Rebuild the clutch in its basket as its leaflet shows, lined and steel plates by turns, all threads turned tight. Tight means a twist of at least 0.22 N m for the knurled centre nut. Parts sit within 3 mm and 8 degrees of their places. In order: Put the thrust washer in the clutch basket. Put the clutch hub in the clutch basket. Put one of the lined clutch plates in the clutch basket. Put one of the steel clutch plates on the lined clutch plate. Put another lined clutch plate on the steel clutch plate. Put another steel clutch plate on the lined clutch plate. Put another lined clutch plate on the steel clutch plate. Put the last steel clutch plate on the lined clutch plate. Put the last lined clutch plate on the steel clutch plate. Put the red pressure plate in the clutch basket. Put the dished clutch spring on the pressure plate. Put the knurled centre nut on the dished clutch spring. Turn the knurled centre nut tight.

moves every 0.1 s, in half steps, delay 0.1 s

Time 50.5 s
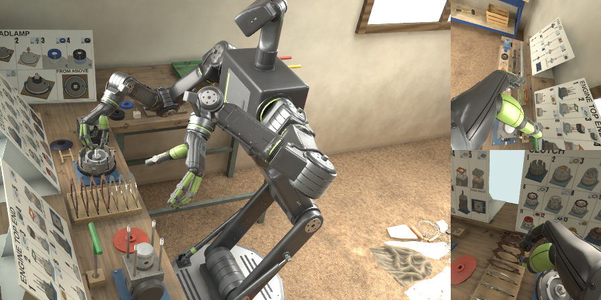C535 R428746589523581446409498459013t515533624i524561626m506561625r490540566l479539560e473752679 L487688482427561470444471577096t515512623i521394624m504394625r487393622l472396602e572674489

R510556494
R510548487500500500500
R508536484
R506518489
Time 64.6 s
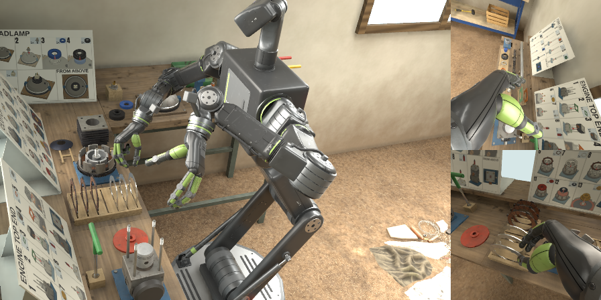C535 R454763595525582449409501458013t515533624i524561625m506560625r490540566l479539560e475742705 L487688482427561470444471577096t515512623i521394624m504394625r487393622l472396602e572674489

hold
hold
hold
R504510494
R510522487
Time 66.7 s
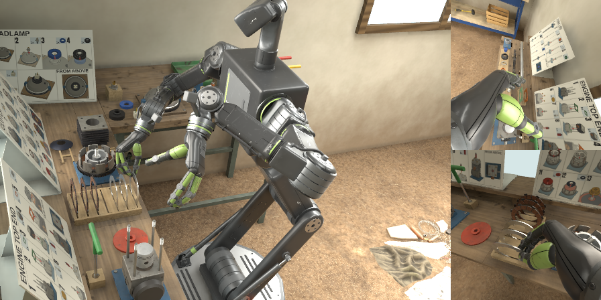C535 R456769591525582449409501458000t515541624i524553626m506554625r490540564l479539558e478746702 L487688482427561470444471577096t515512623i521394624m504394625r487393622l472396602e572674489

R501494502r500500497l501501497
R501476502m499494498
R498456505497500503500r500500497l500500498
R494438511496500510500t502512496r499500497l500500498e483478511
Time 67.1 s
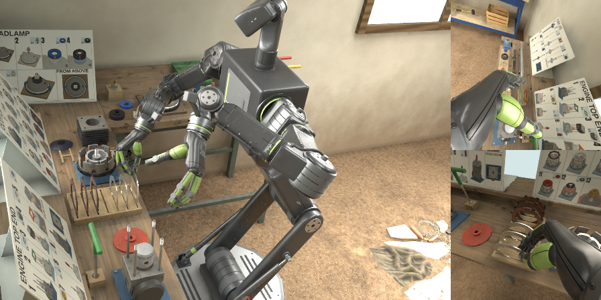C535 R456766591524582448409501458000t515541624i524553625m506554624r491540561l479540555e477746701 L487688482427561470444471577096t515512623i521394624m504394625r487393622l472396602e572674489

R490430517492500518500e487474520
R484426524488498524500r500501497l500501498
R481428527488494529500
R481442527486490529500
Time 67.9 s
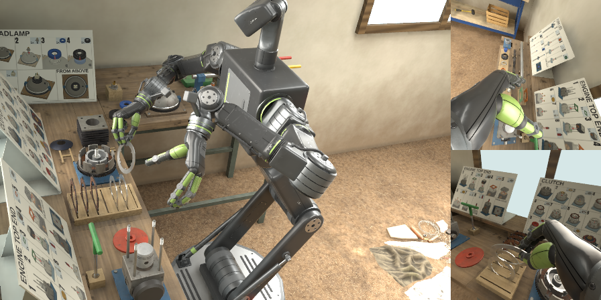C535 R448743600503577436422462451000t515541624i524553625m506554625r490541557l478541552e477732716 L487688482427561470444471577096t515512623i521394624m504394625r487393622l472396602e572674489

R485498526484476524500
R485502526482476525500
R486506523481478523500
R484508524479480524500
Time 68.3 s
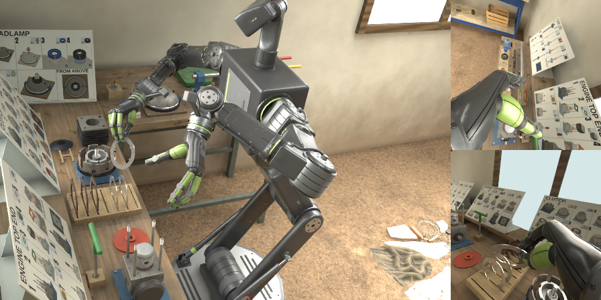C535 R444743604501569427439443445000t515541624i524553625m506554625r490542556l478542551e480723725 L487688482427561470444471577096t515512623i521394624m504394625r487393622l472396602e572674489

R483510526477484524500
R485512526476492525500
R489514526476498525500
R490514523477506524500
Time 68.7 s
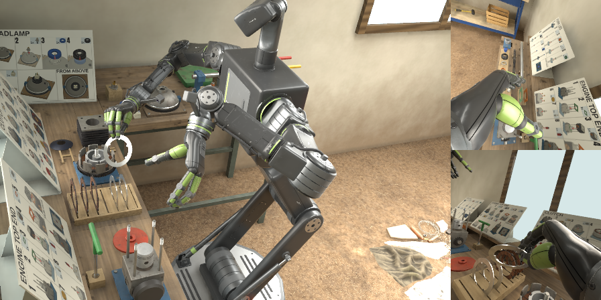C535 R440746609497555417456425451000t515541624i524553625m506554625r490542556l478542551e482721727 L487688482427561470444471578096t515512623i521394624m504394625r487393622l472396602e572674489

R487514522477512524500
R487516522480518525500
R489518522482520525500
R489520522484522524500
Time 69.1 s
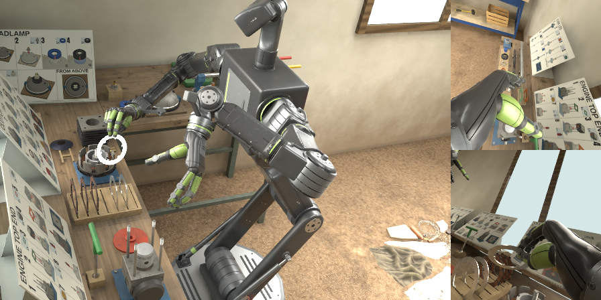C535 R436749614479540411467411468000t515541624i524553625m506554625r490542556l478542551e491732726 L487688482427561470444471578096t515512623i521394624m504394625r487393622l472396602e572674489

R487520522485522526500
R485522526485520526500
R483526526485518528500
R478534531486514529500
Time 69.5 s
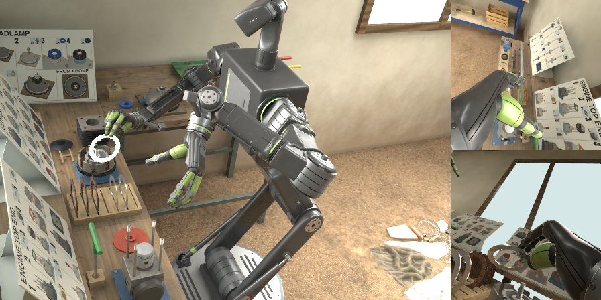C535 R431753620458523412481403484000t515541624i524553625m506554625r490542556l478542551e500743721 L487688482427561470444471577096t515512623i521394624m504394625r487393622l472396602e572674489

R475538534486510529500m500493496r500501500
R476536531487504527500
R480528525489500522500
R489514515
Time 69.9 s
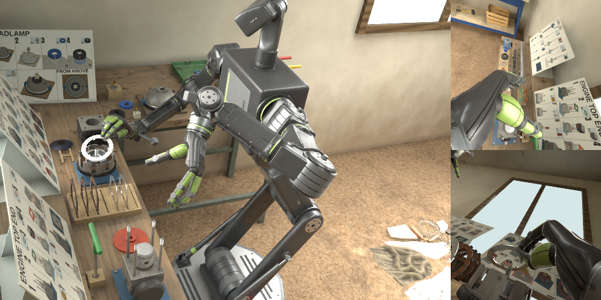C535 R426760626450505414501400494000t515541624i524553625m507554625r490543556l478542551e500751713 L487688482427561470444471578096t515512623i521394624m504394625r487393622l472396602e572674489

R498504505499500503500
hold
hold
R504504500500504494500
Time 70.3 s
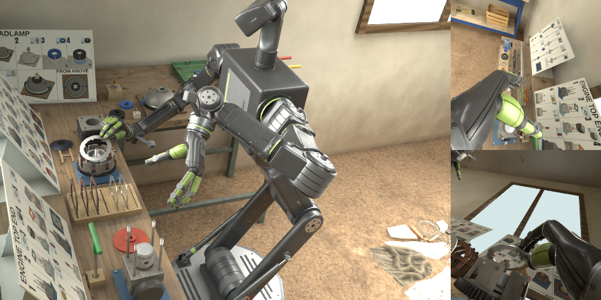C535 R425762627450502413503400495000t515541624i524553625m507554625r490543556l478542551e498752711 L487688482427561470444471578096t515512623i521394624m504394625r487393622l472396602e572674489

R505512502500508489500
R505518502498506490500
R503518501498504494500
R503518501
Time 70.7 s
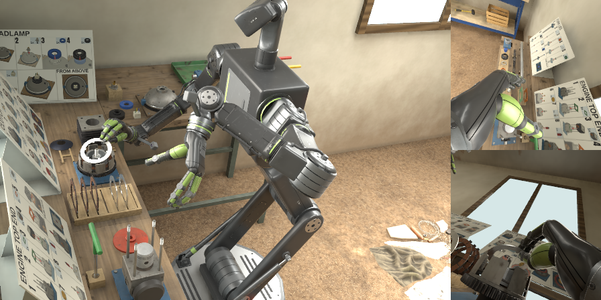C535 R425765627447505415497400496000t515541624i524553625m507554625r490543556l478542551e501753710 L487688482427561470444471577096t515512623i521394624m504394625r487393622l472396602e572674489

R503516501
Ri498494498
Rt501509497i499495498m499494497
Rt500503499i500498499m499498499
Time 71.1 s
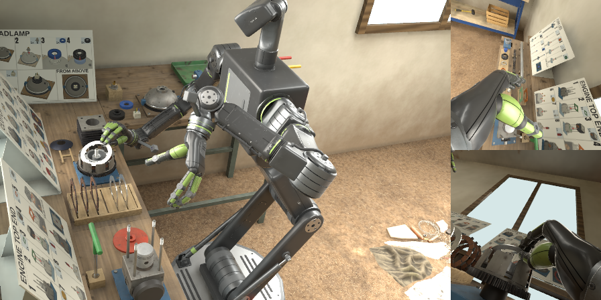C535 R425768627446505416496400496000t515542624i524553626m507554625r490543556l478542551e501754709 L487688482427561470444471577096t515512623i521394624m504394625r487393622l472396602e572674489

Rt500498500i500500499m500501500
Rt500496500i500502500m500503500
Rt500496500i500502499
R501502502i500501500
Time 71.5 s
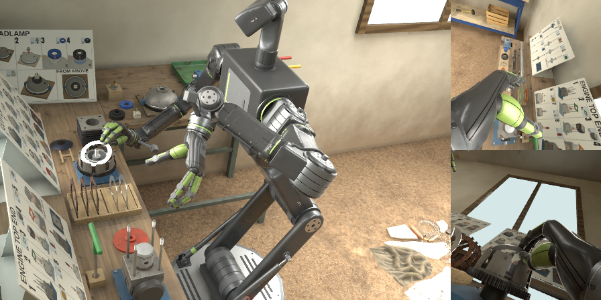C535 R425768627446505416497400496000t515541623i525556626m507557626r490543556l478542551e501754709 L487688482427561470444471577096t515512623i521394624m504394625r487393622l472396602e572674489

Rt500495501i499501500
Rt500494501
Rt500493502
R505500511t500492502
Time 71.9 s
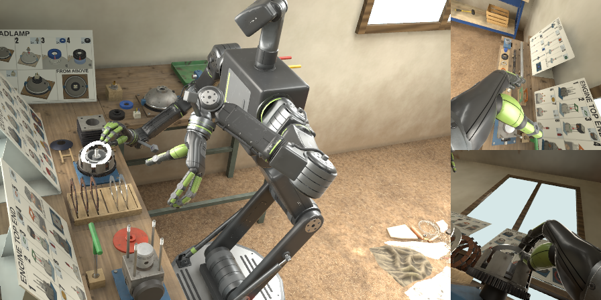C535 R425767627446505416497400496001t516542623i524557626m507558625r490543556l478542551e501754709 L487688482427561470444471577096t515512623i521394624m504394625r487393622l472396602e572674489

R509498522t499491502
R514498533
R518498538t499496501
R512496525t500501500r500500501l500500501
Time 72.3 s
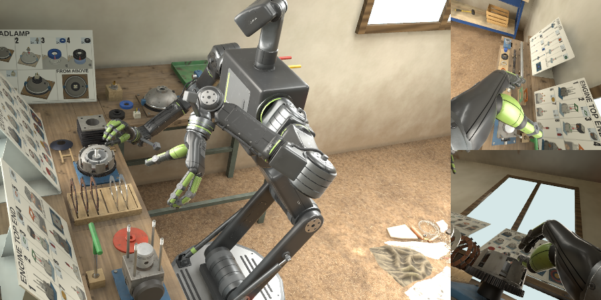C535 R427768633446505416496400496009t515533624i524557626m507558625r490543556l478542551e503753712 L487688482427561470444471577096t515512623i521394624m504394625r487393622l472396602e572674489

R506496509t500503500i500501500r500500503l500499501
Rr500499504l501498505
Rr500498507l501497505
R500494500r500499504l501498505
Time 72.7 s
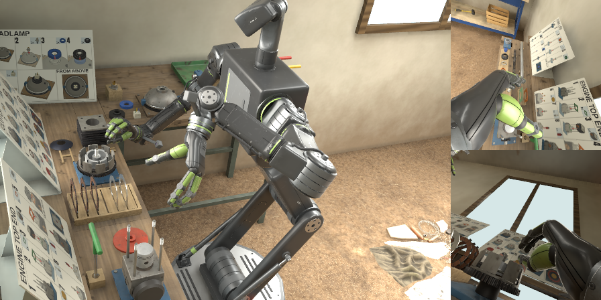C535 R428767635446505416496400496007t515535625i524558626m507558625r490542559l478540554e504751714 L487688482427561470444471577096t515512623i521394624m504394625r487393622l472396602e572674489

R500472500r500500503l500499504
R500448500t500497500i500503500m499503500r500500502l500500503
R493434494501500497500
R483428485503502490500
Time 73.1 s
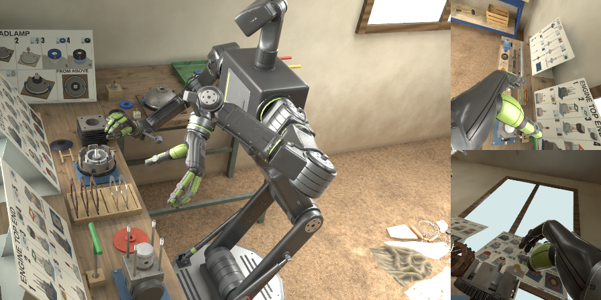C535 R428760634446505416496400496009t515535625i524559625m506559625r490541564l478539559e504749717 L487688482427561470444471577096t515512623i521394624m504394625r487393622l472396602e572674489

R462422470503504481500m500501500r500499501
R444420454506504472500r500499501
R431432437508506460500
R428452428509506453500r500500501
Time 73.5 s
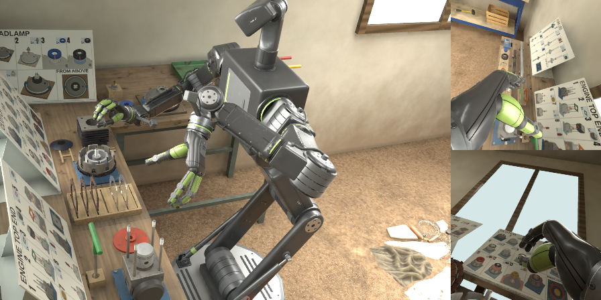C535 R419744627447518417479402492013t515533625i524561626m506561625r490540565l478539559e501745720 L487688482427561470444471577096t515512623i521394624m504394625r487393622l472396602e572674489

R434472423509504449500
R443486424509502447500
R459492426510500446500
R472494427511498448500
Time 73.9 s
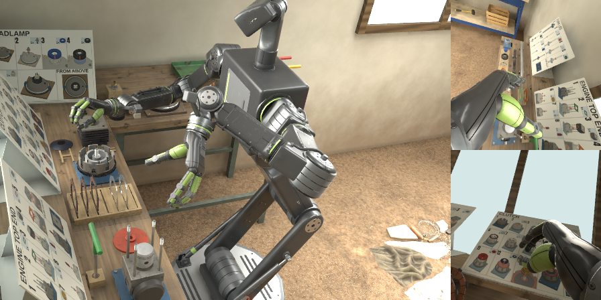C535 R406740610457542420445418486013t515533625i524561626m506561625r490540566l478539559e492750709 L487688482427561470444471577096t515512623i521394624m504394625r487393622l472396602e572674489

R487494430513498447500
R499494434516496448500e451506421
R515492440518494449500
R528496447521492450500
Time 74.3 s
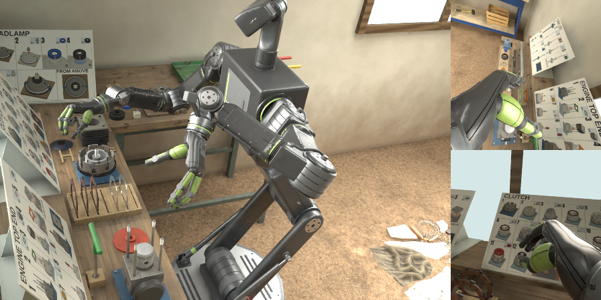C535 R405740595481563425419447476013t515533625i524561626m506561625r490540566l478539559e483755691 L487688482427561470444471577096t515512623i521394624m504394625r487393622l472396602e572674489

R541502457524492452500
R549512467525490455500
R554540480527490461500
R552568490526492468500
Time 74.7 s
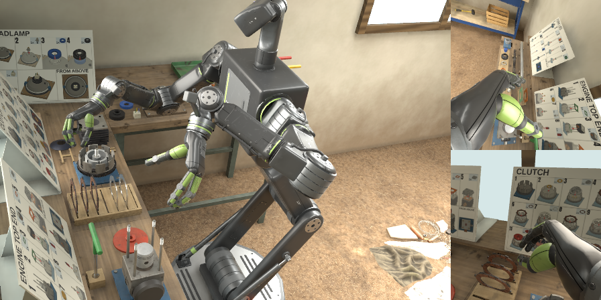C535 R415743586510577437409482463013t515533625i524561626m506561625r490540566l479539559e472750681 L487688482427561470444471577096t515512623i521394624m504394625r487393622l472396602e572674489

R542572492520494479500
R532560489512496487500
R522548485506498493500
R515536483
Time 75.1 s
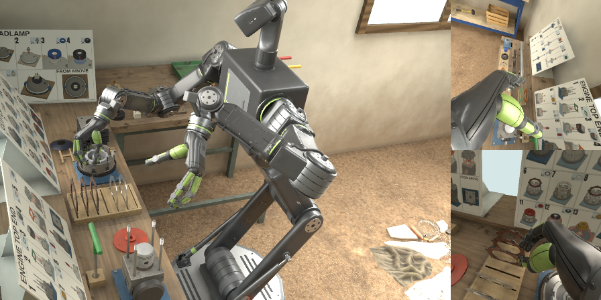C535 R424758584524582448409501459013t515533625i524561626m506561625r490540566l479539559e473752678 L487688482427561470444471577096t515512623i521394624m504394625r487393622l472396602e572674489

R509520490
hold
R501498502
hold
R500500500
R504508494
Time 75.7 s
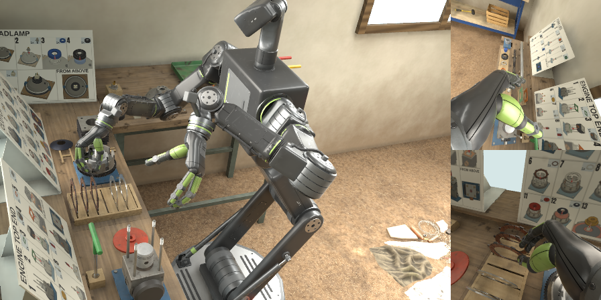C535 R425761582524582448409501459013t515533625i524561626m506561625r490540566l479539559e475753676 L487688482427561470444471577096t515512623i521394624m504394625r487393622l472396602e572674489

R508518488
R510524487
R508524488
R504514494
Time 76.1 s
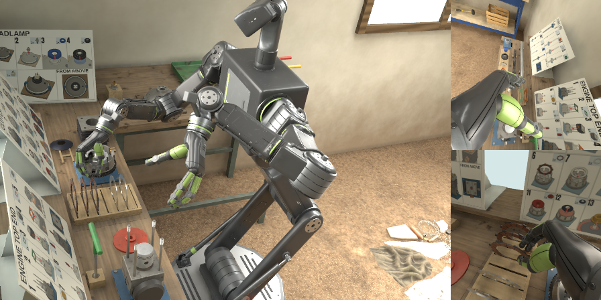C535 R426765579524582448409501459013t515533625i524561626m506561625r490540566l479539559e476755675 L487688482427561470444471577096t515512623i521394624m504394625r487393622l472396602e572674489

R502504499
hold
Rt500506500i500494500m500495500
hold
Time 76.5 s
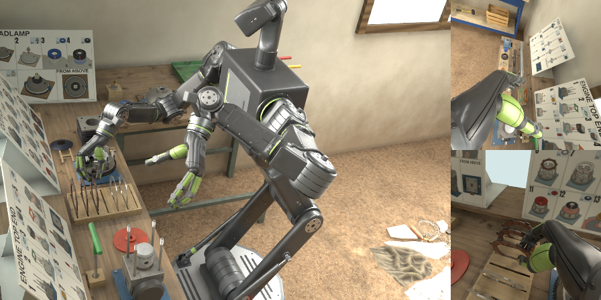C535 R426767578524582448409501459013t515533625i524561626m506561625r490540566l479539559e477755674 L487688482427561470444471577096t515512623i521394624m504394625r487393622l472396602e572674489

Rt500506500i500494500m500495500
Rt500505500i500494500m500495500
Rt500505500i500495500m500495500
Rt500504499i499497499m500498499
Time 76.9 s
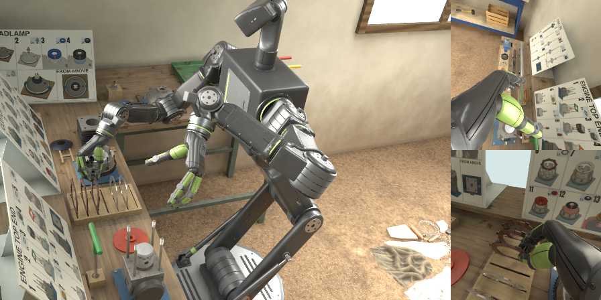C535 R426767578524582448409501459002t515539625i524555626m506556626r490540566l479539559e477755674 L487688482427561470444471577096t515512623i521394624m504394625r487393622l472396602e572674489

Rt501510496i498496497m500497497r500500498l500500498
Rt502515493i498494496m499494495r500500497l501500497
hold
Rt502514495i499492497m499492497r500500497l501501497
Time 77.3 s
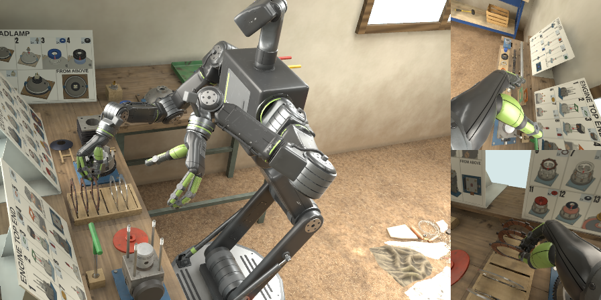C535 R426767578524582448409501459000t515540624i523554625m506555625r490540564l479539558e477755674 L487688482427561470444471577096t515512623i521394624m504394625r487393622l472396602e572674489

Rr500500497
Rl500501498
R502496504t502515495m500493497r500500497l500500498
hold
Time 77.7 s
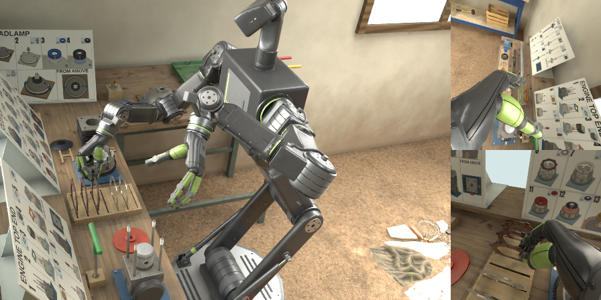C535 R426767578524582448409501459000t515540624i524553625m506554625r490540561l479540555e477755674 L487688482427561470444471577096t515512623i521394624m504394625r487393622l472396602e572674489

Rr500501497l500501498
hold
hold
R500474504r499501498l500501499
R500450506499498503500
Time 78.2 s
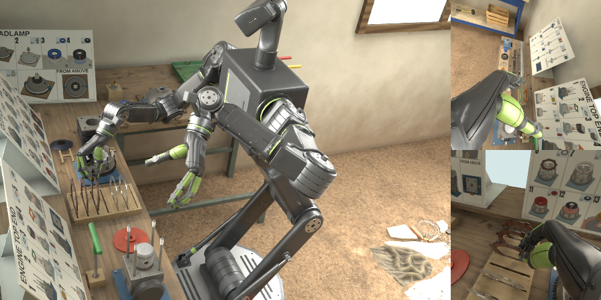C535 R426767578524582448409501459000t515540624i524553625m506554625r491541558l479541552e477755674 L487688482427561470444471577096t515512623i521394624m504394625r487393622l472396602e572674489

R499424518494498513500
R501418530490498523500
R502418538489498531500
R502422542488498533500
